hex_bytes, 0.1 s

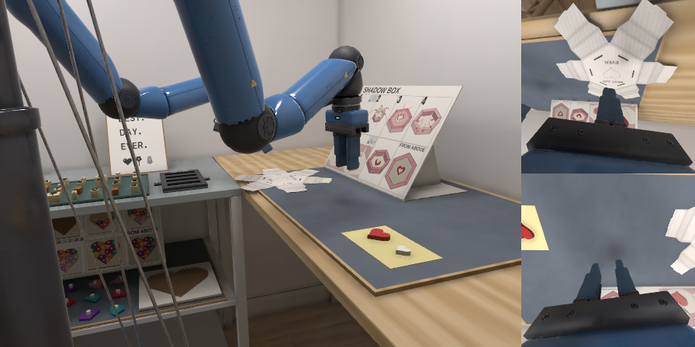R 194 196 894, 4 100 3, -48 -1 88, 28. L 10 199 1153, 52 86 -3, 1 4 100, 0. Base. Camera 307, -1 23 97, 100 4 0

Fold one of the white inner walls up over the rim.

88592180A7FA8148B1B188378108C080B7D4832FFF800800800
